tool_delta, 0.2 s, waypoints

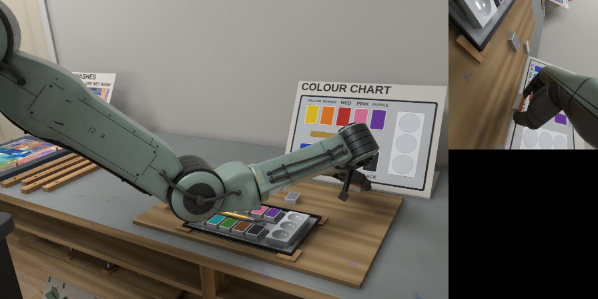R 302 465 987, 61 68 41, -57 2 82, 23, tips 19 27 148, 20 85 150, 8 54 76, -13 50 68. Camera 1348, -3 33 94, 100 8 0

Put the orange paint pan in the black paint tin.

R524529462517500514485t501511498i501489498m500500501r499502499
